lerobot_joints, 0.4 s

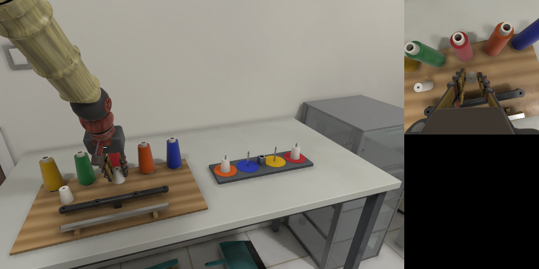R joints 15 -11 41 109 9 19 -14, 533 -117 82, 38 -5 -92, -16 -99 -1, 30. Torso joints 102. Camera -155 -194 506, 87 -25 -43, -29 -96 -2
{"j1.pos": 14.8, "j2.pos": -10.9, "j3.pos": 41.2, "j4.pos": 108.7, "j5.pos": 9.4, "j6.pos": 18.7, "j7.pos": -13.9, "grip.pos": 23, "t1.pos": 101.7}

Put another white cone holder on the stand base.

{"j1.pos": 25.2, "j2.pos": -7.9, "j3.pos": 39.5, "j4.pos": 104.6, "j5.pos": 8.8, "j6.pos": 21.6, "j7.pos": -14.9, "grip.pos": 17, "t1.pos": 101.7}
